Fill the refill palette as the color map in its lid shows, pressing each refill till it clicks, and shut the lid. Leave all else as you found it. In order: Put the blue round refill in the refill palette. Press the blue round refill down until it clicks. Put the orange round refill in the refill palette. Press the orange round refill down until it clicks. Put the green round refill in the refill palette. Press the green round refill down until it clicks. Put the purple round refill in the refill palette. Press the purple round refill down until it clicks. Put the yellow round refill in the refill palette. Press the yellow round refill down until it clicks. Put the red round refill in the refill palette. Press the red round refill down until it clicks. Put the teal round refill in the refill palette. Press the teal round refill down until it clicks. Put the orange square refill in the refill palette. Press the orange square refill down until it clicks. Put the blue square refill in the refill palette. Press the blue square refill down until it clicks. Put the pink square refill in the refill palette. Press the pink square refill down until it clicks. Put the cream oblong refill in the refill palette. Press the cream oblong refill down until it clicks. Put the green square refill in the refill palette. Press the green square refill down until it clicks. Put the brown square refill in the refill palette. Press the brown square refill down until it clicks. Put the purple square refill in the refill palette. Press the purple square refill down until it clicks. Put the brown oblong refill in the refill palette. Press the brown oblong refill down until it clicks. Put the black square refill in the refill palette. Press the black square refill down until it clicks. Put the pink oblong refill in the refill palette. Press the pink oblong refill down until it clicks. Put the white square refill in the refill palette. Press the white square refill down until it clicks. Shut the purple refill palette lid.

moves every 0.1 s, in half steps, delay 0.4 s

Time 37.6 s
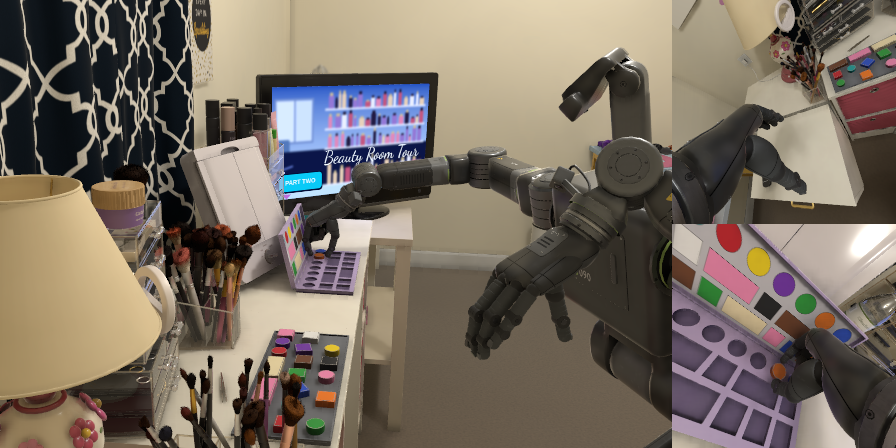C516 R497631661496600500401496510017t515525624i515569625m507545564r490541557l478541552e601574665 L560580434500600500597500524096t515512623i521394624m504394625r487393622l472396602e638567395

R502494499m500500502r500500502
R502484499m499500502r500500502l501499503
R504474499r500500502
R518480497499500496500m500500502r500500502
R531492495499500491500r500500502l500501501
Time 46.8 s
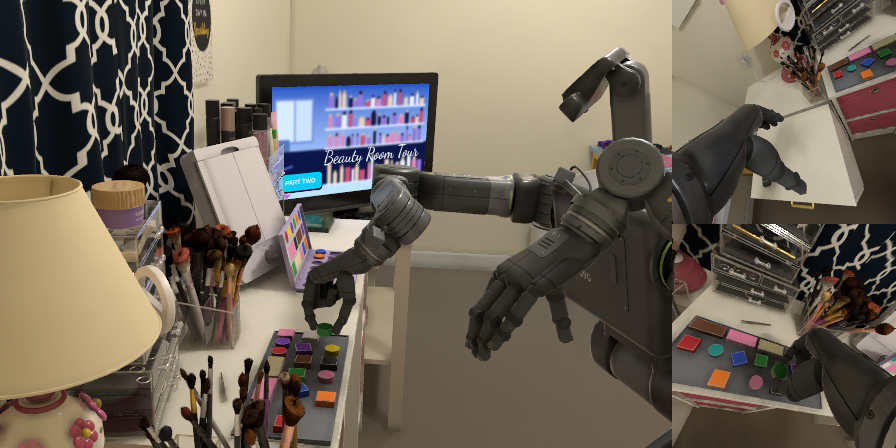C516 R502612514491599485405496529013t515527624i516566625m507544564r490541558l478541552e536571590 L560580434500600500597500524096t515512623i521394624m504394625r487393622l472396602e638567395

R502490609504492502500e548500601
R500494610503490500500e556504600
R497492610502490499500e565504598
R495496610502492499500e569508590
R489500609500492500500e576510586
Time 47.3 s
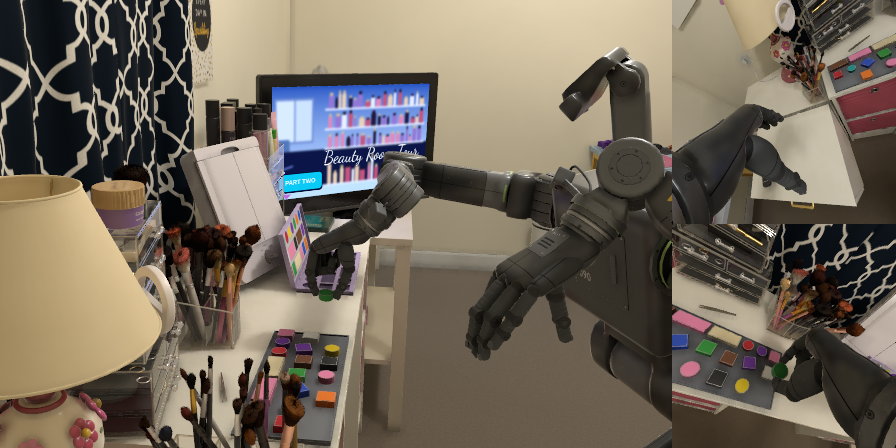C516 R502609543491599490402493521013t515527624i515566625m507544564r490541558l478541552e543570618 L560580434500600500597500524096t515512623i521394624m504394625r487393622l472396602e639567395

R482512606497492500500e577512573
R476520603497492500500
R478524604496494501500
R483522608494498499500
R491514607494500499500
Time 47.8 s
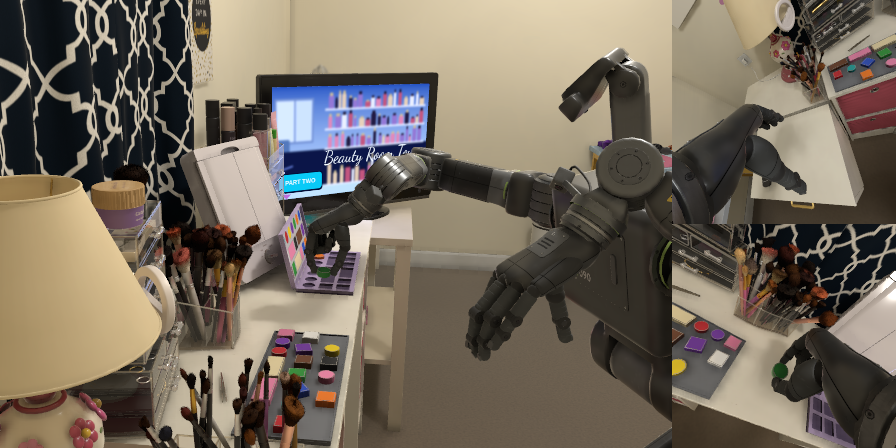C516 R500609572492599490401493512013t515527624i515566625m507544564r490541558l478541552e561571643 L560580434500600500597500524096t515512623i521394624m504394625r487393622l472396602e638567395

R496512608494500499500
R501510608493500500500
R502510609493500500500
R502510609
R502512609496502501500
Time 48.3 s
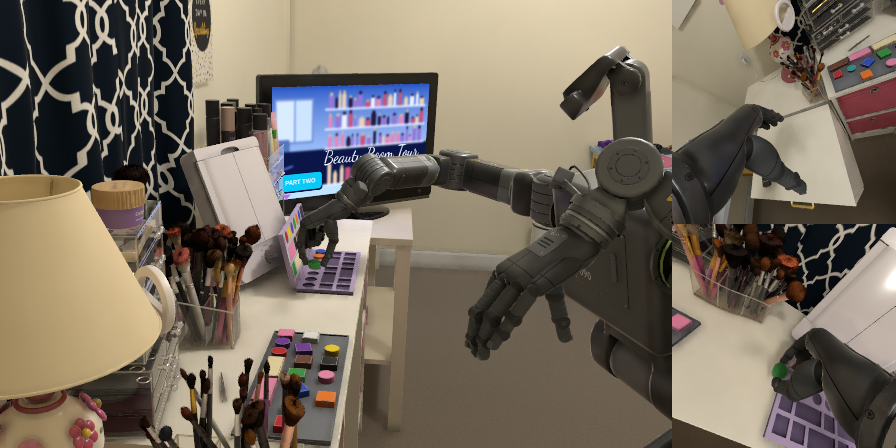C516 R495615600493599485401495509013t515527624i515566625m507544564r490541558l478541552e580574657 L560580434500600500597500524096t515512623i521394624m504394625r487393622l472396602e639567395

R502516606
R503520604497500500500
R505528600
R503534591e511506505
R504538561e504506502
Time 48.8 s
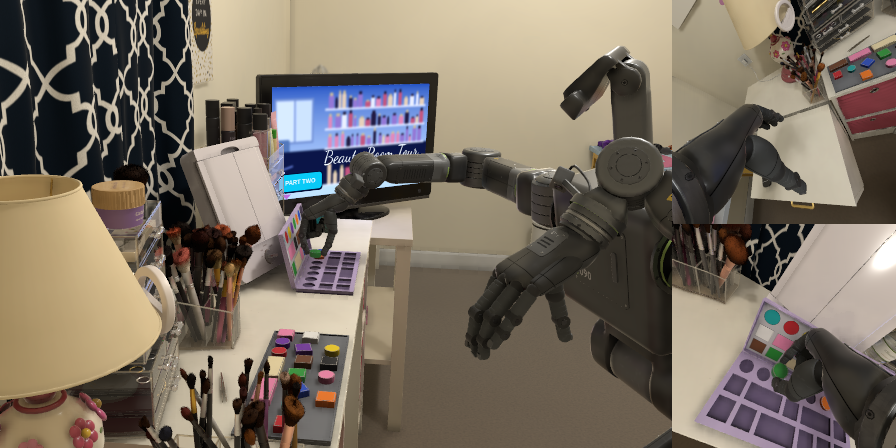C516 R495618629494598480401495510013t515527624i515566625m507544564r490541558l478541552e596574663 L560580434500600500597500524096t515512623i521394624m504394625r487393622l472396602e639567395

R503534532e498504501
R504518512e498500501
Re498500501
R502498499
hold
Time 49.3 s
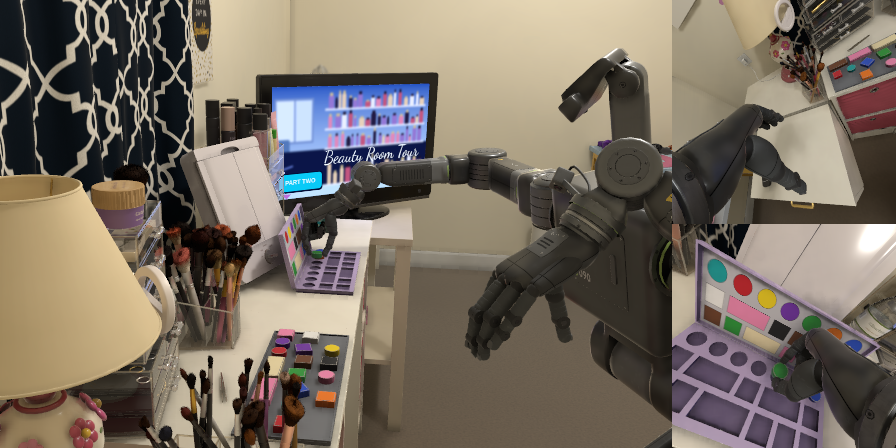C516 R496627651494598479401496509013t515527624i515566625m507544564r490541558l478541552e600574665 L560580434500600500597500524096t515512623i521394624m504394625r487393622l472396602e638568395

R500498497
R502500496
R504502495
R503502498
R502502499t500504499i500495499r500501500
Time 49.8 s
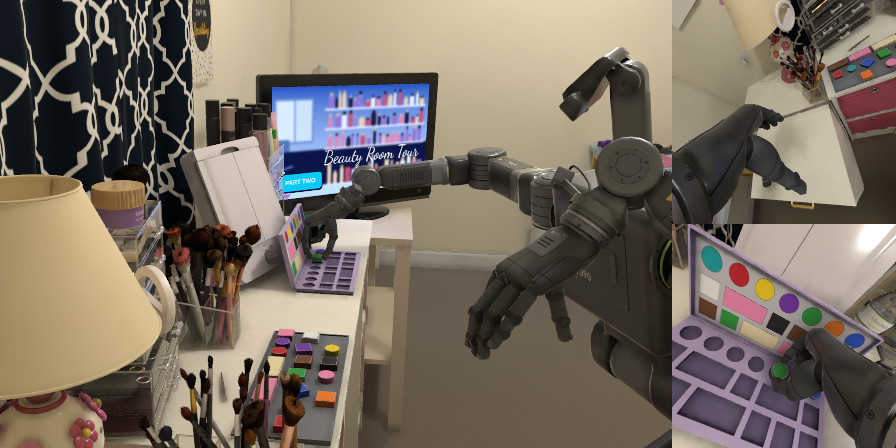C516 R496629652494598479401496510013t515527624i515566625m507544564r490541558l478541552e600574665 L560580434500600500597500524096t515512623i521394624m504394625r487393622l472396602e638567395

Rt500501500i500498500
Rt500499500i500501500r500499500
Rt500499500i500501500r500499500
Rt500498500i500502500
Rt500498500i500502500
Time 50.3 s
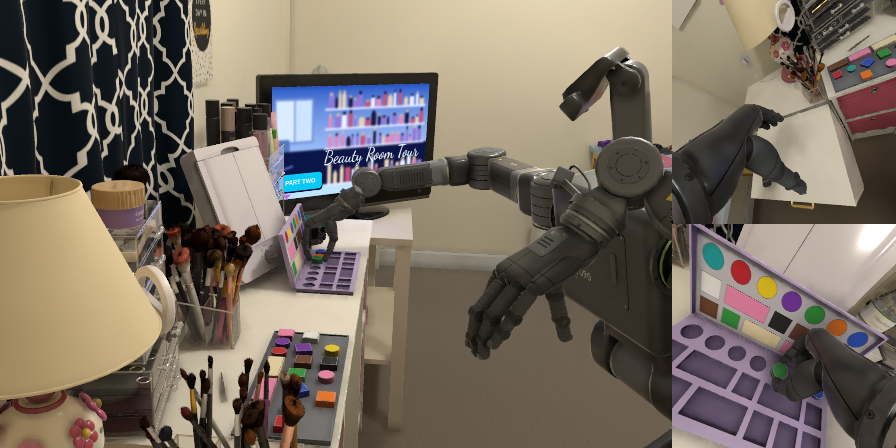C516 R496631651494598479401496510013t515527624i515566625m507544564r490542558l478541552e600574665 L560580434500600500597500524096t515512623i521394624m504394625r487393622l472396602e638567395

Ri500502500
R502498499m500499505r500499502l500499502
Ri500501500m500499507r500499506l501497503
Rm500499507l501498503
Rm499500505l501499503
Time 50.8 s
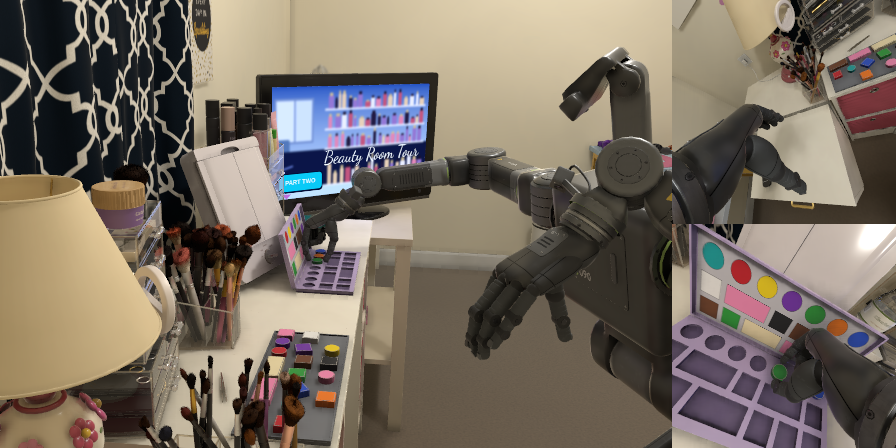C516 R496631651494598479401496510017t515524624i515569626m507544564r490541558l478541553e600574665 L560580434500600500597500524096t515512623i521394624m504394625r487393622l472396602e638567395

Rr500500502l500500502
Rr500500502l500500502
Rl500500502
Rr499500501
R503496498l500500501
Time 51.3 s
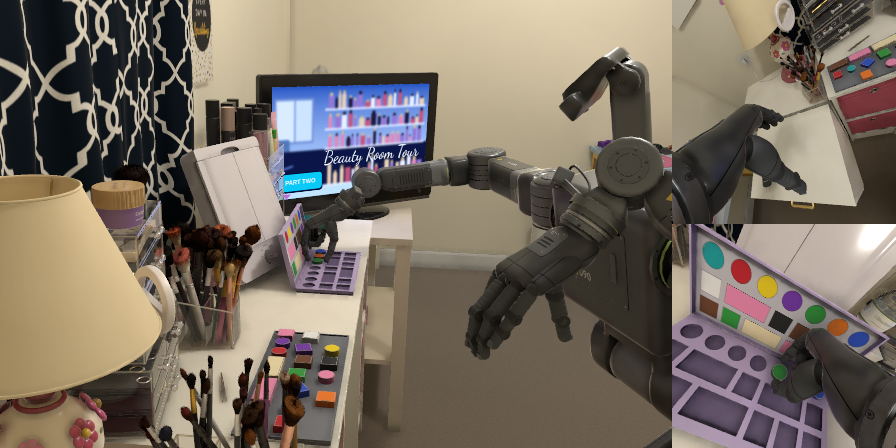C516 R496631651494598479401496510018t515524624i515570626m506543573r491540564l479539557e600574665 L560580434500600500597500524096t515512623i521394624m504394625r487393622l472396602e638567395

R502496496r500500501
Rm500501501l500500501
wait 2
R502484499
R504472499
R519476499499500496500
R533490498499500491500
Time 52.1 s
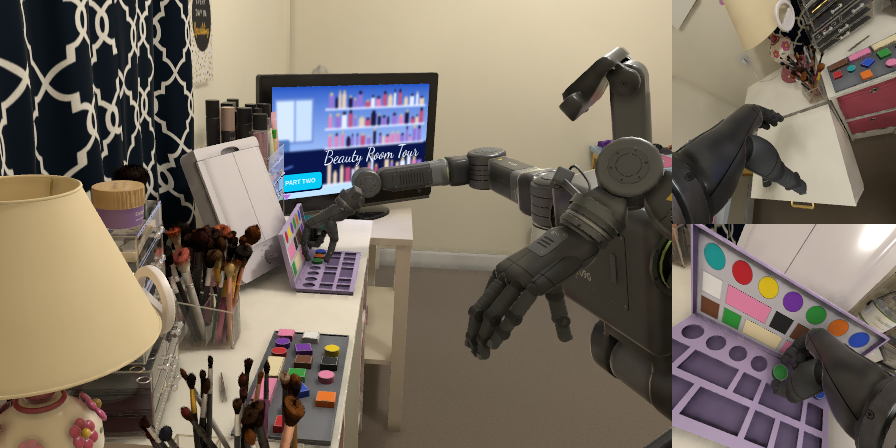C516 R496631651494598479401496510018t515524624i515570626m506544574r490540566l479539560e600574665 L560580434500600500597500524096t515512623i521394624m504394625r487393622l472396602e638567395

R530504498500500493500
R520512498
R510520497
R504524499
R504526499
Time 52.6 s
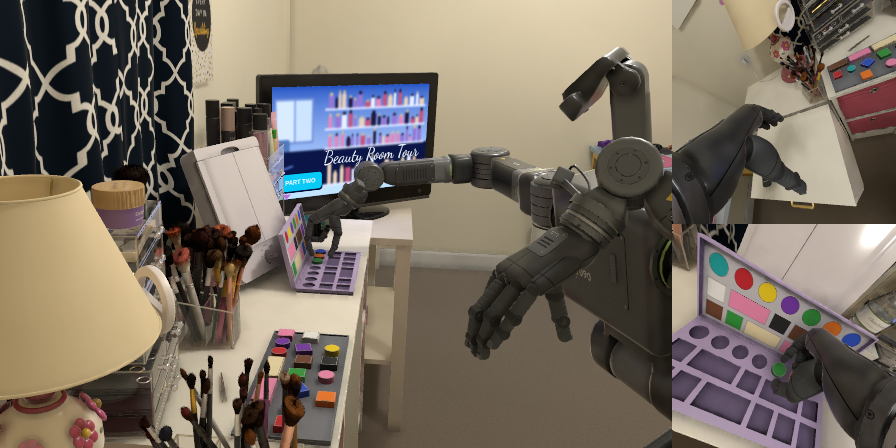C516 R499627651497598479400499510018t515524624i515570626m506544574r490540566l479539560e603574665 L560580434500600500597500524096t515512623i521394624m504394625r487393622l472396602e638567395

R504530499
R504528499
Ri499502500
Ri499502501
Ri499503501
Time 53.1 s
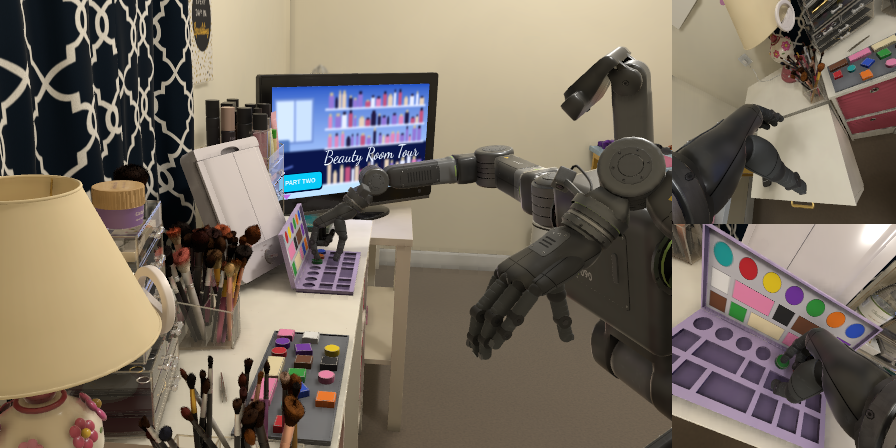C516 R502630651496598479401498510018t515524624i515569625m506544574r490540566l479539560e605573665 L560580434500600500597500524096t515512623i521394624m504394625r487393622l472396602e638567395

R504524499
R504508499
R503486498
R498462487i499502501
R494442467
R491454435500504500500i500499500
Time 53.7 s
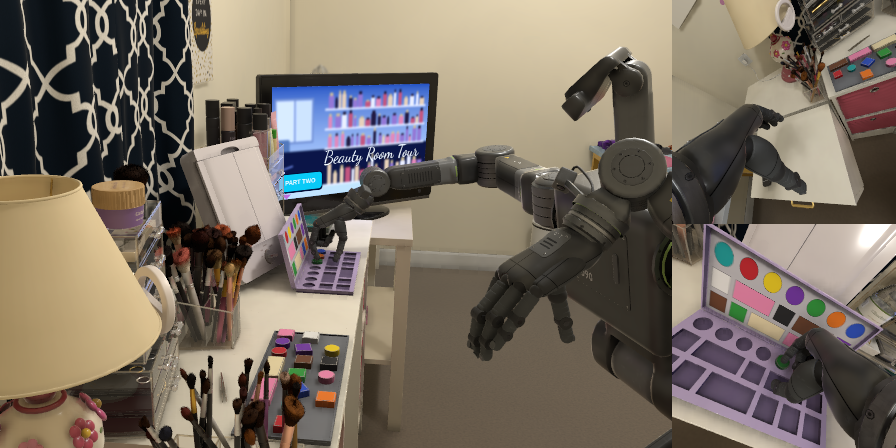C516 R501630651495598479401497510018t515524624i515569625m506544574r490540566l479539560e605573665 L561580434500600500597500524096t515512623i521394624m504394625r487393622l472396602e638567395

R488478410500510500500i501498499
R483492397499518498500
R483496394500526500500i500499500
R483498394500528500500
R484498396500528500500
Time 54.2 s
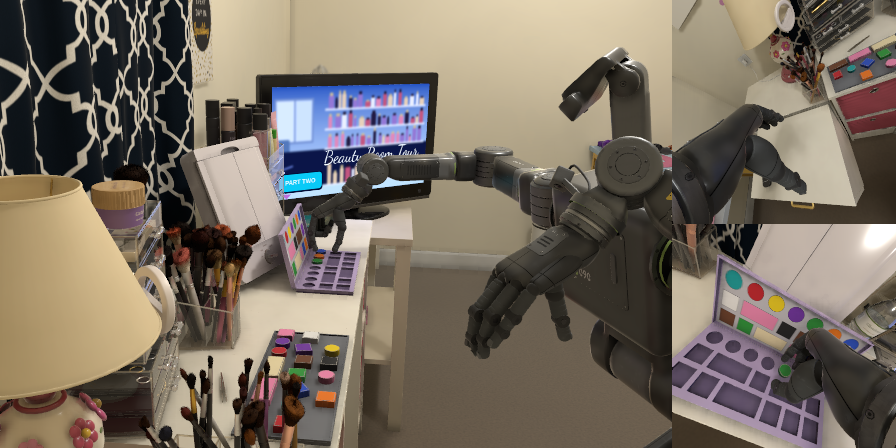C516 R501622644498598479401500511019t515524624i514572626m506544574r490540566l479539560e603573665 L560580434500600500597500524096t515512623i521394624m504394625r487393622l472396602e638567395

R483498394500530500500e420506471
R484498396500530500500e413498461
R484494396500528500500
R484498396500528500500
R486498394500528500500
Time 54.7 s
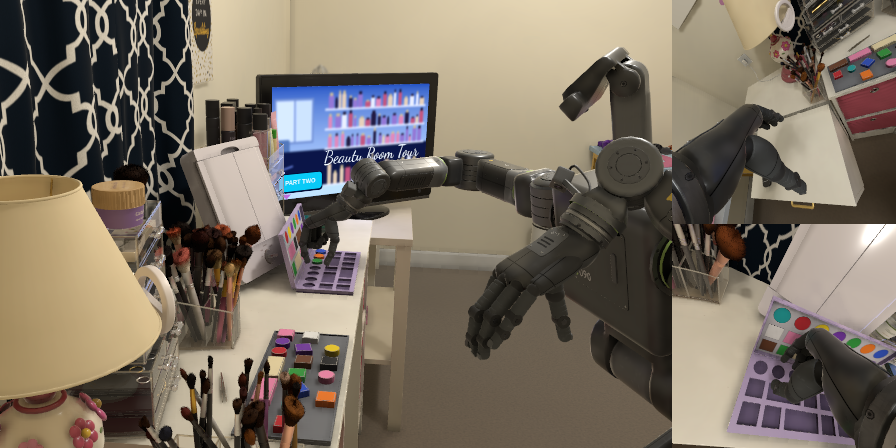C516 R496621616494598480405500532019t515524624i515570626m506544574r490540566l479539560e589575661 L560580434500600500597500524096t515512623i521394624m504394625r487393622l472396602e638567395

R486500397500528500500
R486498397499528498500
R484498396500528500500e418498399
R484498396500526500500e427496395
R486496397500524500500e437500390
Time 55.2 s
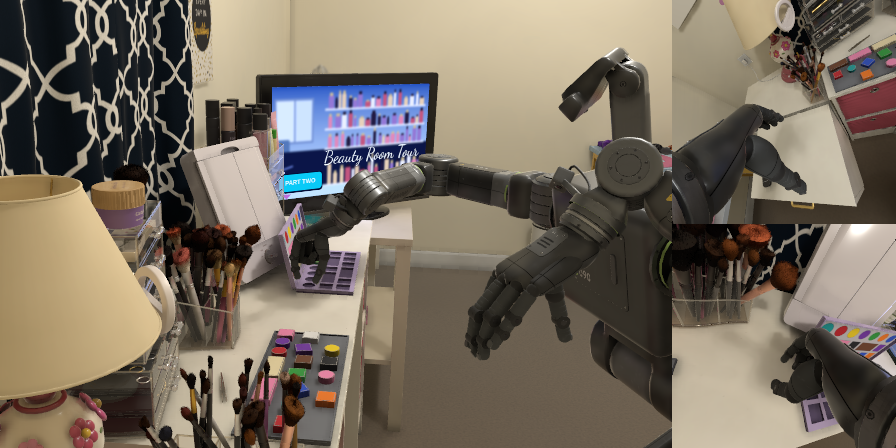C516 R492621591489598483416500554019t515524624i515570626m506544574r490540566l479539560e565576647 L560580434500600500597500524096t515512623i521394624m504394625r487393622l472396602e638567395

R486500397500516500500e449504391
R483498397500508500500e460500396
R485504403e470502403
R487512413e479508412
R491522443e490512441
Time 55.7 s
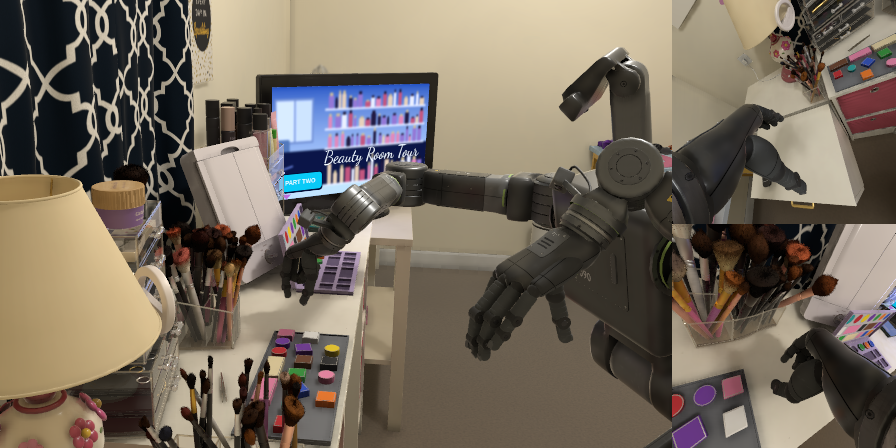C516 R487621560485598486434501575018t515524624i515570626m506544574r490540566l479539560e544576620 L560580434500600500597500524096t515512623i521394624m504394625r487393622l472396602e638567395

R497530475
R499520496498500501500
R501504502
hold
hold
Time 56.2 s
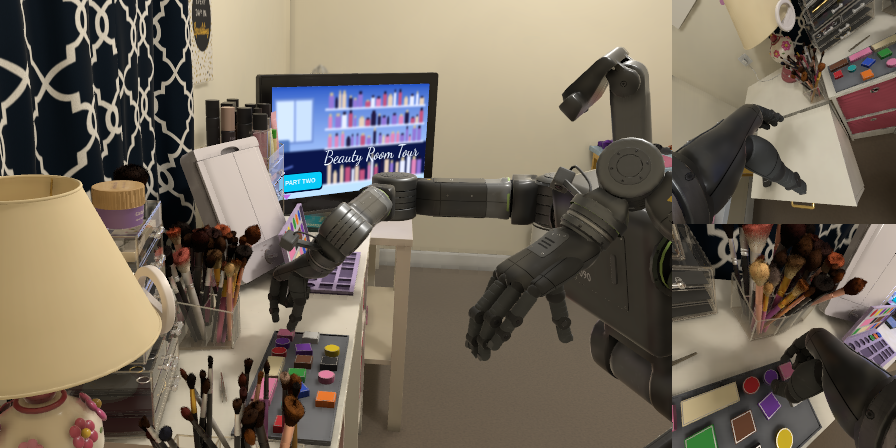C516 R483623537485598487436501577019t515524624i515570626m506544574r490540566l479539560e537577596 L560580434500600500597500524096t515512623i521394624m504394625r487393622l472396602e639567395

hold
hold
R501500504
hold
hold
hold
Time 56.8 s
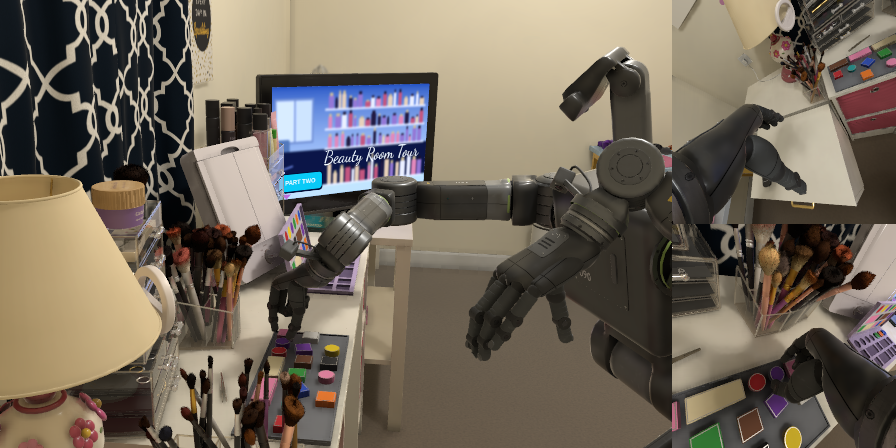C516 R483626535485598487436501577018t515524624i515570626m506544574r490540566l479539560e537579595 L560580434500600500597500524096t515512623i521394624m504394625r487393622l472396602e639567395

R494502509t500494500i500505500
R492506516t500490500i500510500
R493510515
R499512506
R501514502i500501500
R501514502t500505500i500497500
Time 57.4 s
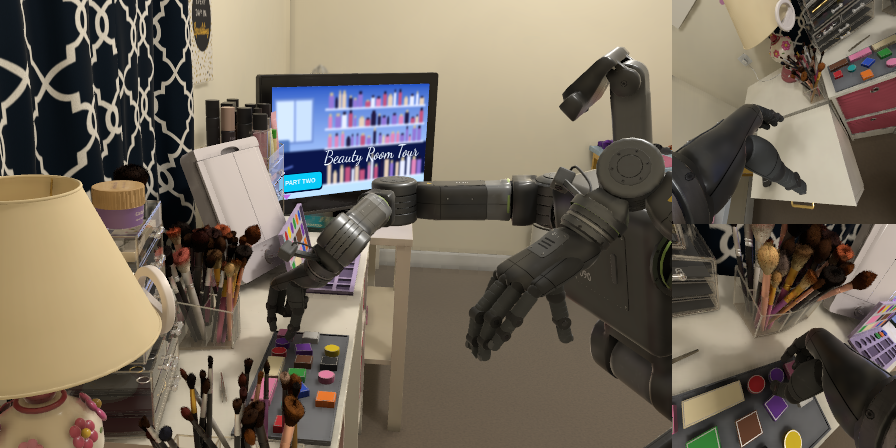C516 R482627537485598486436501577023t515521624i515573626m506544574r490540566l479539560e537579596 L560580434500600500597500524096t515512623i521394624m504394625r487393622l472396602e639567395

R501510502t500511500i500491500
R501504502t500512500i500488500
Rt500511500i500487500
Rt500499500i500497499r500500499l500500499
Rt500500499i500497498m500500497r500500497l501500498
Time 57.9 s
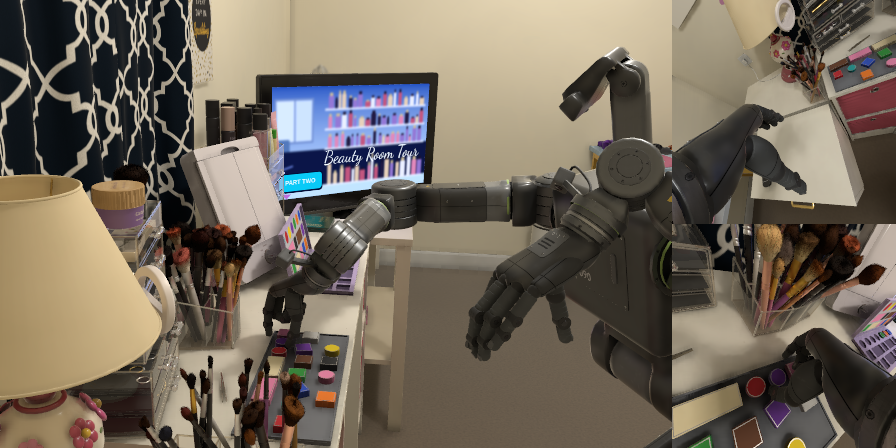C516 R481631538485598487436501577029t515517624i515578626m506544574r490540566l479539560e537581597 L560580434500600500597500524096t515512623i521394624m504394625r487393622l472396602e639567395

Rl501500497
Ri500498499m500500497r500500497
Rm500500497r500500497l501500497
Rm500500497r500500497
Rm500500497r500500497l500500498
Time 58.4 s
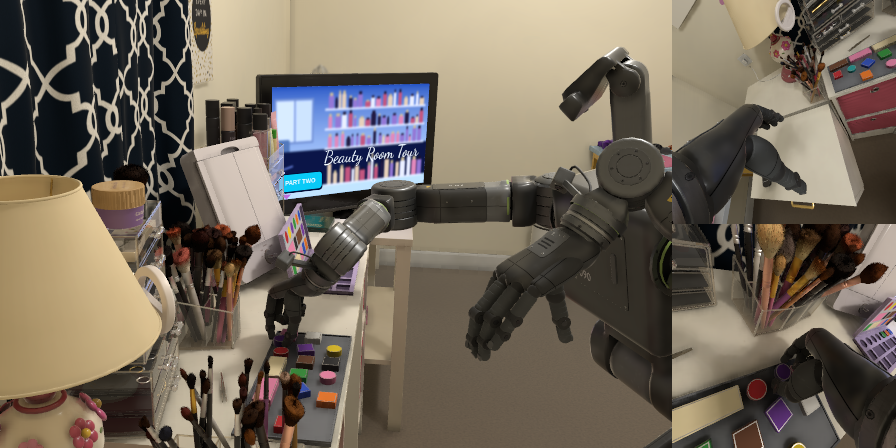C516 R481632538485598487436501577016t515526624i515569625m506544573r490540564l479539558e537582597 L560580434500600500597500524096t515512623i521394624m504394625r487393622l472396602e639567395

Rm500500497r500501497l500501498
Rm500500497
Rm500500497l500501499
Rr499501499l500501499
hold
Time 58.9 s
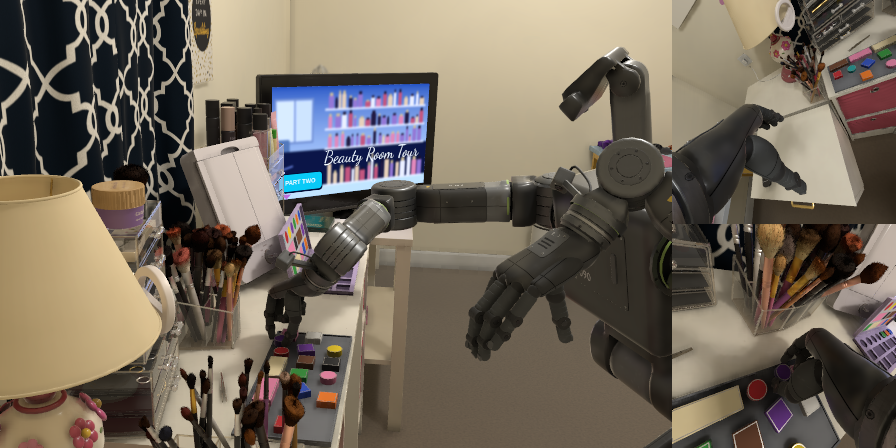C516 R481632537485598486436501577015t515526623i515568624m506544568r491540560l479539555e537582597 L560580434500600500597500524096t515512623i521394624m504394625r487393622l472396602e639567395

Rr499501499l500501499
Rr500501499
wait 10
R503478508
R504456519500498500500
R508442549500490500500t500504500i500496500e508468553
R511442578502480499500e520466586
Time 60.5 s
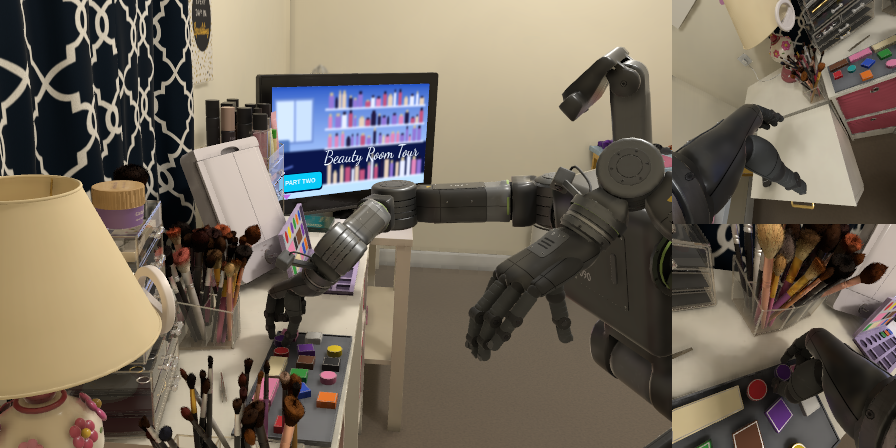C516 R481631537485598486436501577015t515527623i515568624m506544565r490542557l478541552e537582597 L560580434500600500597500524096t515512623i521394624m504394625r487393622l472396602e639567395

R513454601505470497500t500501501i500500501m500499510r500498509l500498508e535474610
R516468609507466495500t500501501i500499501e547484614
R517480610507464495500t500499500i500500501e557490614
R517486610504464495500t500506499i500494499m500501500r500501500l501500500e567494607
R519494612504464495500t500501500i500499500m500501500r500500501l501500500e575500601
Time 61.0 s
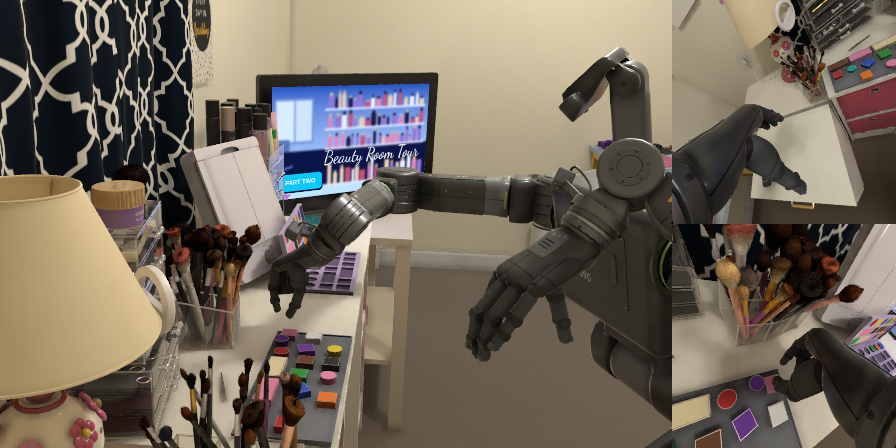C516 R483621547486598486431500572010t515529623i515565624m506544564r490542557l478541552e540576608 L560580434500600500597500524096t515512623i521394624m504394625r487393622l472396602e639567395

R520494611502464496500t500504499i500496499m500500499r500500499l500500499e582500594
R526500605500464497500t500498501i500502501m500500501r500500501l500500501e586504586
R526496599500464500500i500501501m500500501e592502577
R531498598497466502500
R532500603495472503500
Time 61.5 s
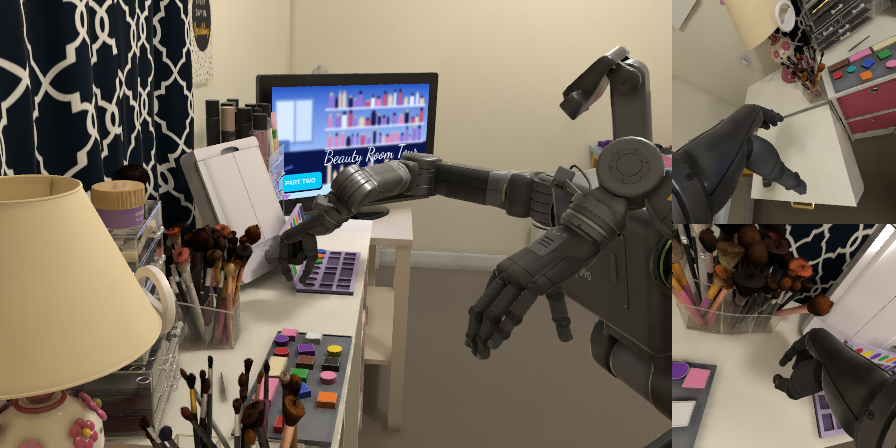C516 R487616576494599488411500546006t515532624i516562625m506543573r490540565l479539559e556573637 L560580434500600500597500524096t515512623i521394624m504394625r487393622l472396602e639567395

R522506607493482505500
R510508611495490506500
R505514614495494506500
R505518610495494506500
R504526605495496503500
